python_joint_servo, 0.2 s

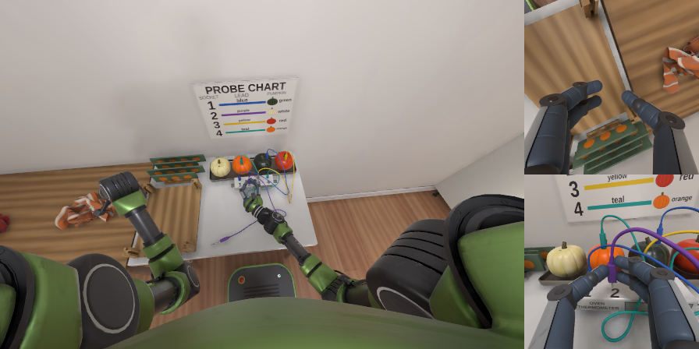R joints -30 -13 89 -54 20 141, 536 15 954, 99 11 -2, 11 -99 2, 6, tips 0 -12 145, 12 11 146, -12 12 146. L joints 28 2 125 150 84 25, 419 492 1044, 0 20 -98, 45 88 18, 26, tips 0 22 145, 12 -21 147, -12 -21 147. Torso joints 709. Base. Camera 101 -6 1701, 54 -5 -84, -10 -100 0
right.servo_j([-0.531, -0.219, 1.554, -0.936, 0.341, 2.467])
right.gripper.move(0.006)
right.move_thumb(0.000, -0.012, 0.145)
right.move_index(0.012, 0.011, 0.146)
right.move_middle(-0.012, 0.012, 0.146)
left.servo_j([0.491, 0.032, 2.175, 2.617, 1.471, 0.430])
left.gripper.move(0.026)
left.move_thumb(0.000, 0.022, 0.145)
left.move_index(0.012, -0.021, 0.147)
left.move_middle(-0.012, -0.021, 0.147)
torso.move(0.709)
base.move(0.000, 0.000, 0.000)

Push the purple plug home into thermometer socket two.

right.servo_j([-0.498, -0.124, 1.446, -0.997, 0.322, 2.500])
right.gripper.move(0.000)
right.move_thumb(0.000, 0.002, 0.139)
right.move_index(0.012, -0.001, 0.141)
right.move_middle(-0.012, 0.000, 0.141)
left.servo_j([0.491, 0.031, 2.177, 2.618, 1.471, 0.429])
left.move_thumb(0.000, 0.022, 0.146)
